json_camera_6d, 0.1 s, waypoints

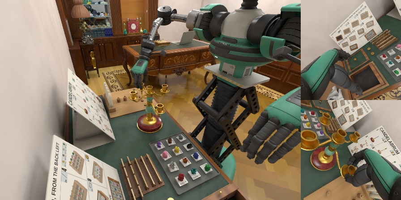R -48 -83 847, 1 84 54, -48 48 -74, 27, tips 15 26 124, 24 69 126, 5 68 125, -10 43 56, -22 42 51. L 262 94 346, 0 85 53, 91 -22 34, 96, tips 15 12 123, 21 -106 124, 4 -106 125, -13 -107 122, -28 -104 102. Base. Camera 579, 0 -85 -53
{"right": {"position": [-0.048, -0.083, 0.847], "rotation": [0.879, 0.252, -0.406, -0.478, 0.479, -0.737], "gripper": 0.027, "thumb": [0.015, 0.026, 0.124], "index": [0.024, 0.069, 0.126], "middle": [0.005, 0.068, 0.125], "ring": [-0.010, 0.043, 0.056], "little": [-0.022, 0.042, 0.051]}, "left": {"position": [0.262, 0.094, 0.346], "rotation": [-0.405, -0.482, 0.777, 0.914, -0.215, 0.343], "gripper": 0.096, "thumb": [0.015, 0.012, 0.123], "index": [0.021, -0.106, 0.124], "middle": [0.004, -0.106, 0.125], "ring": [-0.013, -0.107, 0.122], "little": [-0.028, -0.104, 0.102]}, "base": [0.000, 0.000, 0.000]}

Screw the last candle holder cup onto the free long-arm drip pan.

{"right": {"position": [-0.049, -0.083, 0.849], "rotation": [0.998, 0.036, -0.056, -0.066, 0.541, -0.839], "gripper": 0.026, "thumb": [0.015, 0.027, 0.124], "index": [0.024, 0.068, 0.126], "middle": [0.005, 0.068, 0.125], "ring": [-0.011, 0.042, 0.056], "little": [-0.021, 0.041, 0.052]}, "left": {"position": [0.262, 0.094, 0.346], "rotation": [-0.407, -0.489, 0.772, 0.913, -0.216, 0.345], "gripper": 0.096, "thumb": [0.015, 0.012, 0.123], "index": [0.021, -0.106, 0.124], "middle": [0.004, -0.106, 0.125], "ring": [-0.013, -0.107, 0.122], "little": [-0.028, -0.104, 0.102]}, "base": [0.000, 0.000, 0.001]}
